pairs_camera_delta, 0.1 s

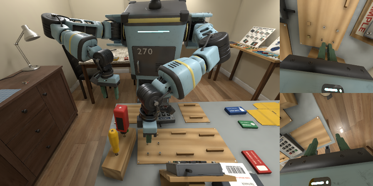R -156 17 685, 4 85 53, -97 -9 22, 60. L 37 189 529, 2 85 52, -1 52 -85, 8. Base. Camera 510, -3 -85 -53

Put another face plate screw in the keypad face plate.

R: position x=+0 y=+0 z=+0 | L: position x=+7 y=-31 z=+42 rotation rx=+0.3 ry=+0.0 rz=+0.0 grip=-1
